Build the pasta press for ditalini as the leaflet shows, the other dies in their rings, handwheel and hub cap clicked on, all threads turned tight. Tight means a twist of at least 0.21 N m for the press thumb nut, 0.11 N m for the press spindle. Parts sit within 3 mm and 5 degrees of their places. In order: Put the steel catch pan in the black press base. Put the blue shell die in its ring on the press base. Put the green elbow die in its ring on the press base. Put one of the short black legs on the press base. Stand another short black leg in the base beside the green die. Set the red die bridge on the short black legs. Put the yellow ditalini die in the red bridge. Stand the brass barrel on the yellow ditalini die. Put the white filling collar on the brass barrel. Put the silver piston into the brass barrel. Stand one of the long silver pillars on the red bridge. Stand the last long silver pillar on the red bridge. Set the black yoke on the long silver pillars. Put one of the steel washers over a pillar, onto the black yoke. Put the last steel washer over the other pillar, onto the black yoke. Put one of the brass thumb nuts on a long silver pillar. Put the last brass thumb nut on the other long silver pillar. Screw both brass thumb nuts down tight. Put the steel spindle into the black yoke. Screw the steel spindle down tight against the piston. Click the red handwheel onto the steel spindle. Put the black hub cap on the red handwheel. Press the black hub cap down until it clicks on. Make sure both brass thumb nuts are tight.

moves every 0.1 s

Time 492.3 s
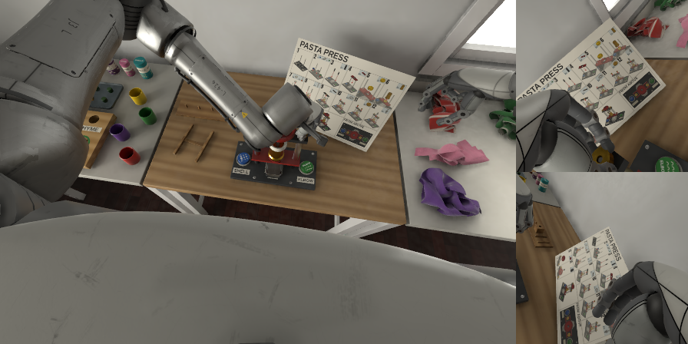C566 R609606338499600502456498590034t514526634i526576635m506576635r489543571e654544235 L534633341500600500441500420014t516463633i525436634m504428635r489455561e441547350 E509566

Lt504458476r499499499
Lt504458476i497518492
Lt501477491i499509497m501515494
Lt500500501i501500500m500501500r501500500
Lt500501500i500499500m500499500
Li499499500
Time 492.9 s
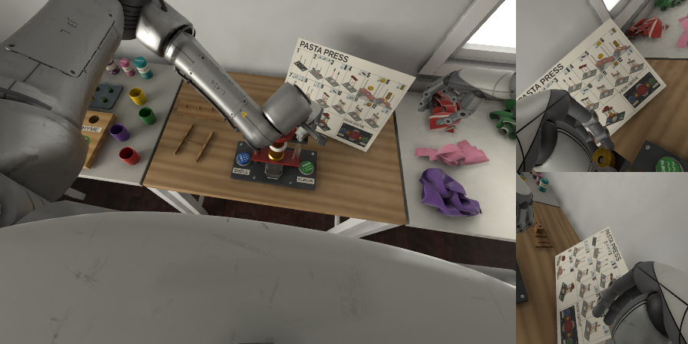C566 R609606338499600502456498590034t514526634i526576635m506576635r489543571e654544234 L534633341500600500440500420020t516467634i526434634m504427636r489454560e441547350 E509566

Lt500498499i499500500m500499500
Lt500498499i499500500m500499500
Lt500502499i499496500m500495500r500501501
Lt499509500i499490500m501492500r500502505
Lt498510500i499488500m502494500r500503507
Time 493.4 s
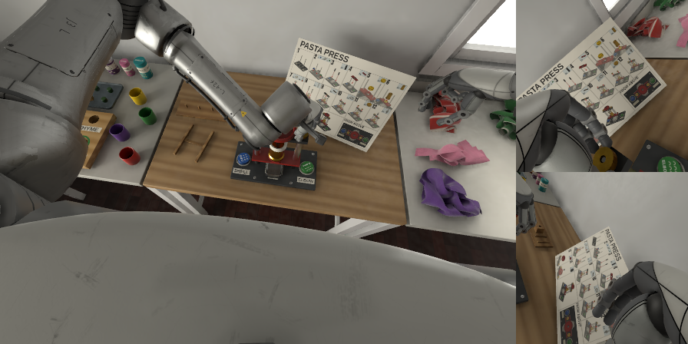C566 R609606338499600502456498590034t514526634i526576635m506576635r489543571e655544234 L533633341500600500440500420033t515472633i525426635m504421636r490456563e441547350 E509566

Lt499507501i500490501m502498500r500502507
Lt500502501i500498501m502502500r500500506
Li501503501m501503500
Lt500499500
Lt500499500r500500501
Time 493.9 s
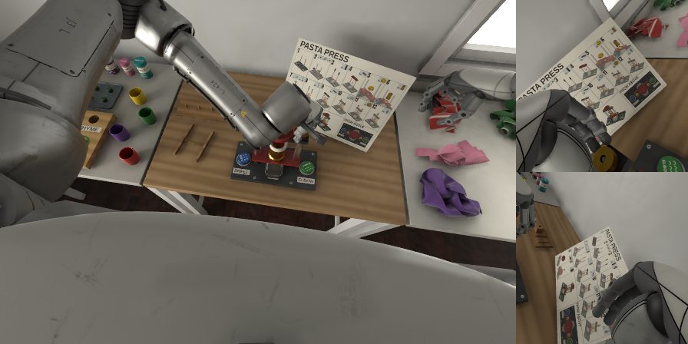C566 R609606338499600502456498590034t514526634i526576635m506576635r489543571e655543234 L533633341500600500440500420037t514476634i526423636m507422636r490456571e441547350 E509566

hold
L499496499
L499490499
L497481500
L495470500e494474501
L488463503t500503500i500497500m500497500e487466499
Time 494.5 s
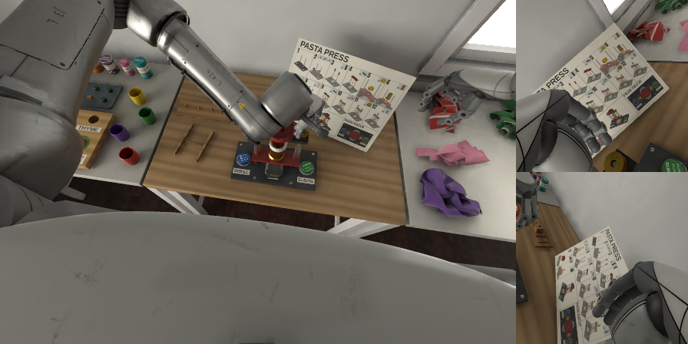C566 R609606337499600501456498590034t514526634i526576635m506576635r489543571e655543233 L533626341500600500440500420037t514476634i526423636m507422636r490456571e439541350 E509566

L477461507500499500500t499506500i500493500m500494500e473465497
L468461511500500500500t499509500i500490500m500491500e463464493
L462462514500502500500t499509500i500491500m500492500e457463488
L459464516500506500500
L457468518499511501500
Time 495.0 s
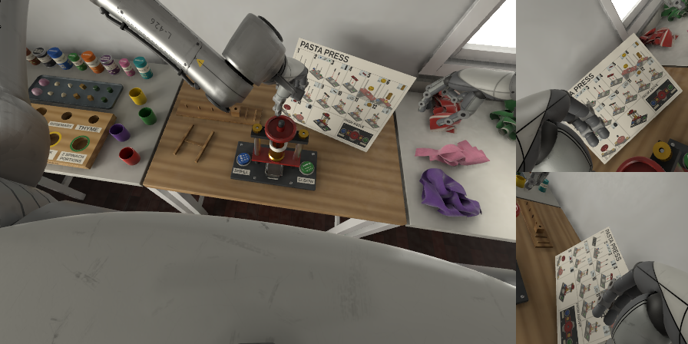C566 R609606338499600502456498590034t514526634i526576635m506576635r489543571e655543234 L517605348501600501437501422058t513486634i526412636m507412636r490456571e418522345 E509566

L455473518500514501500
L451480518500514500500e446476469
L448489516500512500500e450480467
L446496514500509500500
L452501510499506500500
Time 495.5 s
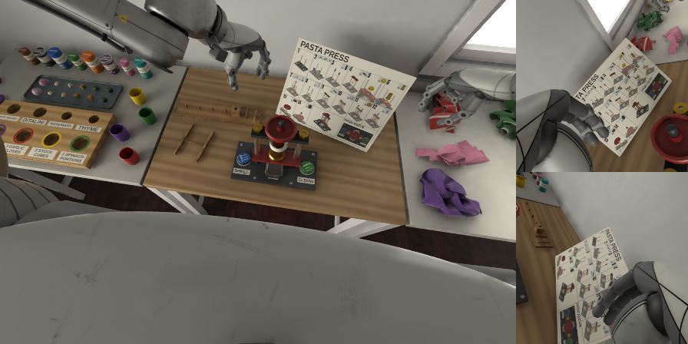C566 R609606338499600502456498590034t514526634i526576635m506576635r489543571e655543234 L491597358500600501421501439059t512487634i526411636m507412636r490456571e390511328 E509566

L464501507
L479501504500501500500
L492501501500501501500
hold
hold
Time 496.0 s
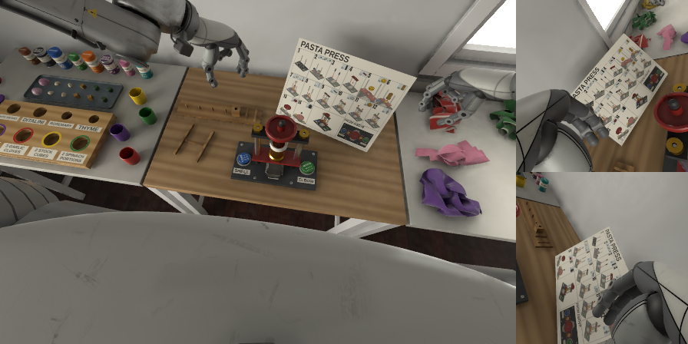C566 R610606338499600502456498590034t514526634i526576635m506576635r489543571e655543234 L481597360500600500419500441059t512487634i526411636m507412636r490456571e383509322 E509566

hold
hold
hold
hold
hold
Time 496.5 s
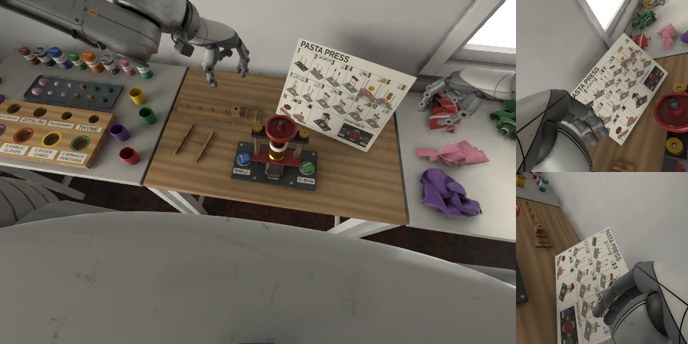C566 R610606338499600502456498590034t514526634i526576635m506576635r489543571e655543234 L481597360500600500419500441059t512487634i526411636m507412636r490456571e383509322 E509566

hold
hold
hold
hold
hold
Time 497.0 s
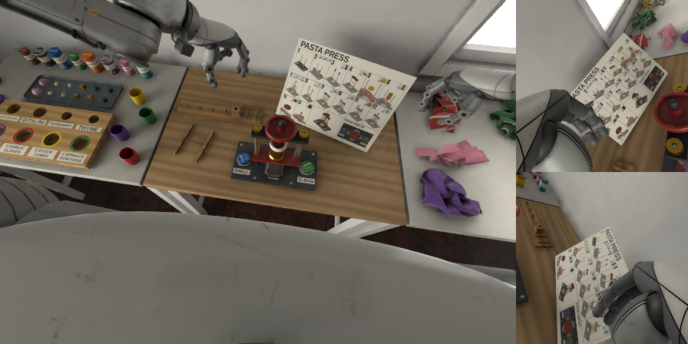C566 R610606338499600502456498590034t514526634i526576635m506576635r489543571e655543234 L481597360500600500419500441059t512487634i526411636m507412636r490456571e383509322 E509566

hold
hold
hold
hold
hold
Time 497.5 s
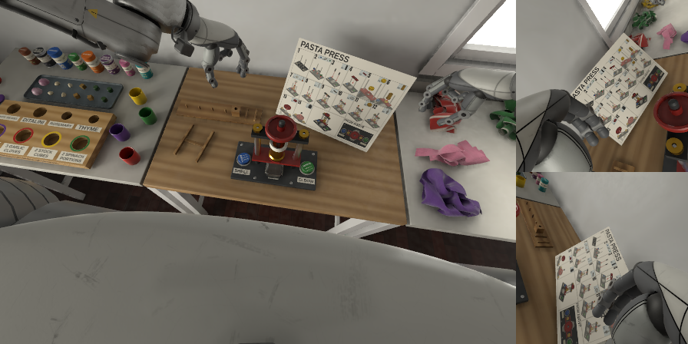C566 R610606338499600502456498590034t514526634i526576635m506576635r489543571e655543234 L481597360500600500419500441059t512487634i526411636m507412636r490456571e383509322 E509566

done
